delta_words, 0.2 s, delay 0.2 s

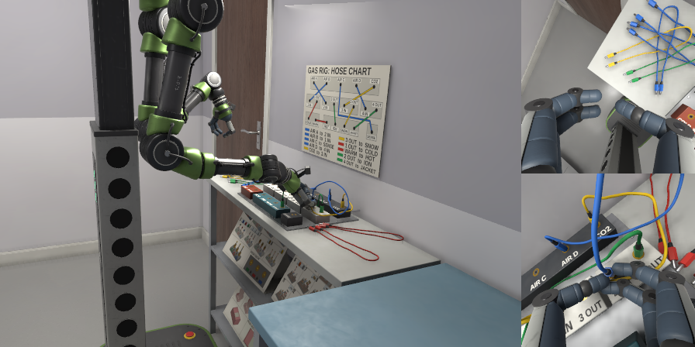R 195 433 1331, 70 70 12, -7 24 -97, 0, tips 0 -7 126, 12 13 132, -12 -4 127. L -159 273 1744, -5 94 34, 79 24 -56, 17, tips 0 17 129, 12 -16 131, -12 -16 131. Base. Camera 1334, 1 24 97, 100 -3 0

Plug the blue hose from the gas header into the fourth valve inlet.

R left 5 down 5 near 1 tipleft 1t500514490i500481489m500492493 L away 1 open 1t500500500i500500500m500500500 B500500500
